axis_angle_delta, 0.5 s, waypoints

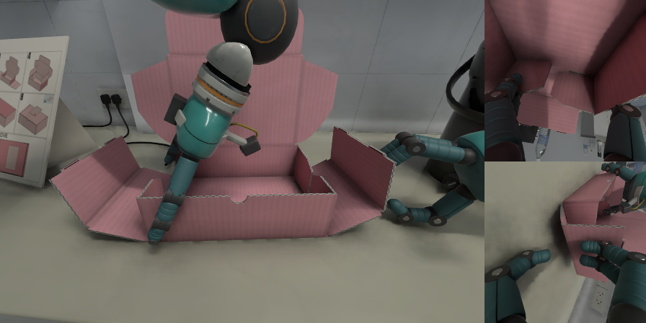R 420 -203 49, 29 79 -53, 17 51 84, 39, tips 0 -29 130, 12 28 131, -12 28 131. L 425 109 52, 5 53 -85, -98 -14 -14, 126, tips 0 74 146, 12 -73 147, -12 -74 147. Base. Head 0 27. Camera 198 0 213, 89 0 -46, 0 -100 0

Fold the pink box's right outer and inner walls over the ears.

right position: -0.3 5.6 1.0; rotation: -0.06 0.01 1.00 14.7; gripper: 4.4; thumb: 0.0 -0.2 0.0; index: 0.0 0.3 0.1; middle: 0.0 0.2 0.0
left position: 0.1 0.2 -0.5; rotation: 0.29 0.82 0.49 1.0; gripper: 11.6; thumb: 0.0 -0.2 0.1; index: 0.0 0.5 0.2; middle: 0.0 0.1 0.0
base: 0.0 0.0 0.0
